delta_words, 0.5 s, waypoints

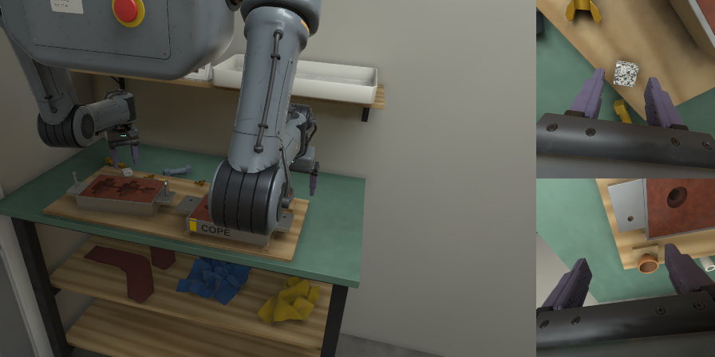R 89 491 880, 7 95 29, -97 0 24, 94. L -440 598 1172, 0 100 0, -88 0 -48, 52. Base. Camera 651, 3 47 88, 100 -5 0

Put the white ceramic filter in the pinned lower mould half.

R right 0 L right 1 down 21 near 1 tipaway 0
